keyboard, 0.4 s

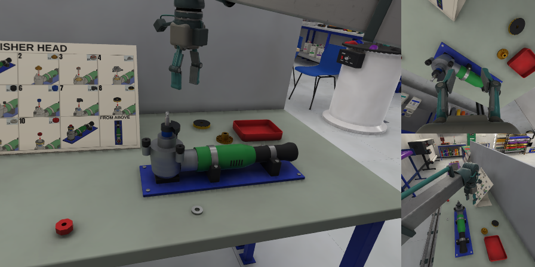R -24 186 672, 0 100 0, 61 0 79, 55. Base. Camera 403, 3 44 90, 100 -7 0

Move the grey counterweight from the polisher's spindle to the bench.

> a19 f10 s74 e10
